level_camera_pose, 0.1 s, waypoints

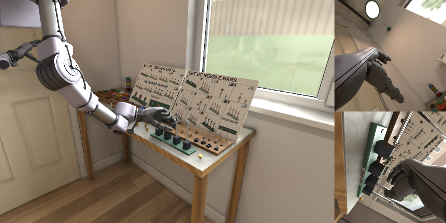R 26 355 745, 79 20 -58, 58 3 81, 22, tips 15 28 125, 22 66 125, 5 65 125, -11 40 66, -27 38 60. L -735 95 1189, 52 37 77, -33 92 -22, 96, tips 15 12 123, 26 -105 124, 5 -106 125, -16 -106 122, -40 -102 103. Base. Camera 434, 0 35 94, 100 -1 0
R507589436579520442558503581022t500500500i500500500m500500500r500500500l500500500 L316524547552537577467592478096t500500500i500500500m500500500r500500500l500500500 B500500500

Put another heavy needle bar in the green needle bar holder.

R508589447566554448561500579021m500499500r500500499 B500501500
